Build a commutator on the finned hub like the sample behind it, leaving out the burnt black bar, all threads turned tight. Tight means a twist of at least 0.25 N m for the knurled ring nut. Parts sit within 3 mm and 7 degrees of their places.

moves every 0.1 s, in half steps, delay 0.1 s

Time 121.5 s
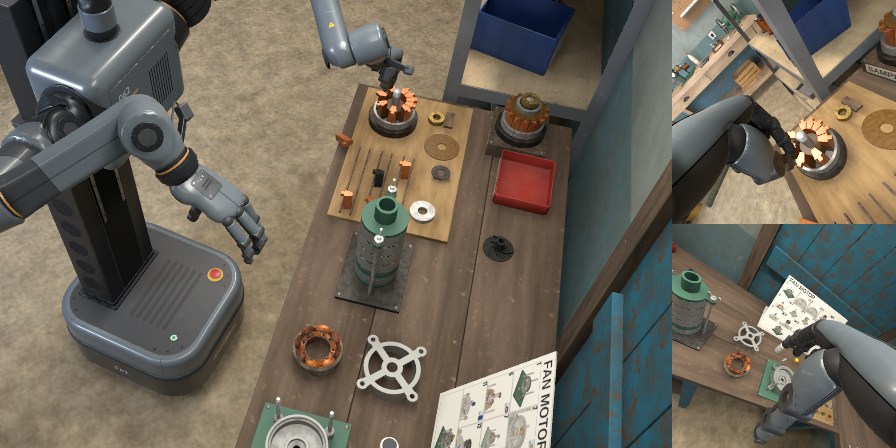C553 R471741428499600500592501460096t517487622i529606623m506607625r482607621e369732415 L547791574502600501460502408000t517461622i524448623m506456565r487458558e486717622

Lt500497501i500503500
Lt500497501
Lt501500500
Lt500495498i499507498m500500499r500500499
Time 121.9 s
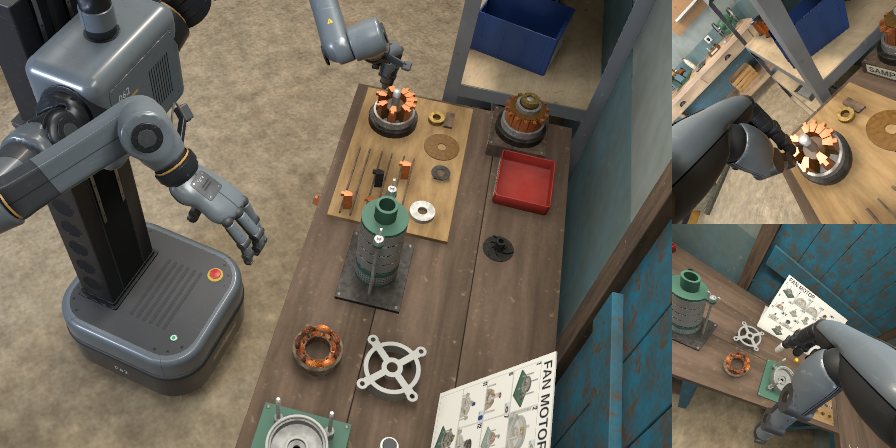C553 R471741427499600500592501460096t517487622i529606624m506607625r482607621e369732415 L547792575502600501459501409000t517460624i524448626m506456575r487460567e485718624

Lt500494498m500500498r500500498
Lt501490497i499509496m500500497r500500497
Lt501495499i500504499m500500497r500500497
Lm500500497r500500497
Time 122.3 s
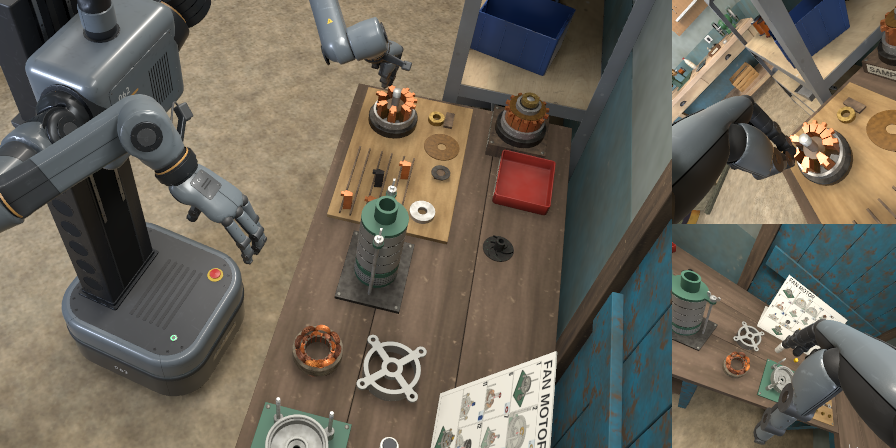C553 R471741428499600500592501460096t517487622i529606623m506607625r482607621e369732415 L547792575502600501459501409000t516459624i524450625m506456573r487460565e485718624

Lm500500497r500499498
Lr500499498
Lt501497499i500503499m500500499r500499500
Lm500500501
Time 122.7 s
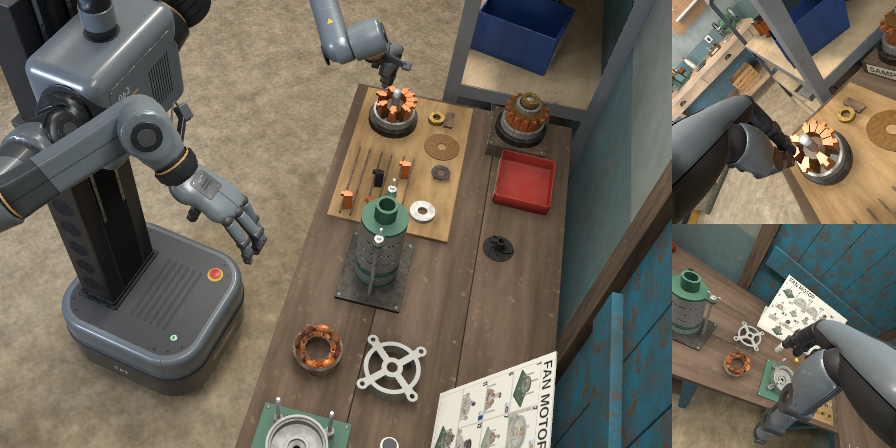C553 R471741428499600500592501460096t517487622i529606624m506607625r482607621e369732415 L547792575502600501459501409000t516459624i524449625m506456570r487459562e485718624

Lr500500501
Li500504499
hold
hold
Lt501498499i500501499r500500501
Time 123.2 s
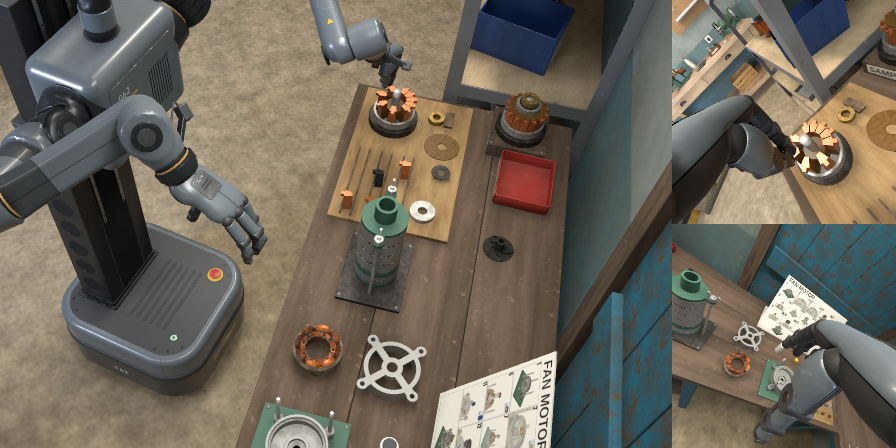C553 R471741428499600500592501460096t517487622i529606624m506607625r482607621e369732415 L547792575502600501459501409000t516459624i524449625m506456571r487459562e485718624

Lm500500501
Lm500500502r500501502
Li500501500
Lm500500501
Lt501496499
